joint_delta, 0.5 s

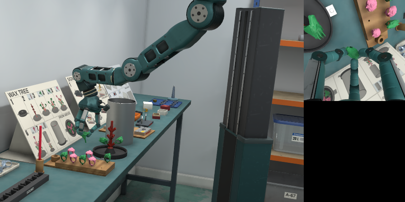R joints 43 44 43 -13 -108 -59, 454 -305 101, 25 25 -94, 94 16 29, 23, tips 0 -25 152, 18 10 152, -12 7 152. Torso joints 826. Base. Camera 567 1388 570, -22 -96 -19, -97 21 8

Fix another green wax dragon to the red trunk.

R565487507651495891485t500501500i497498499m504499499 B500500500
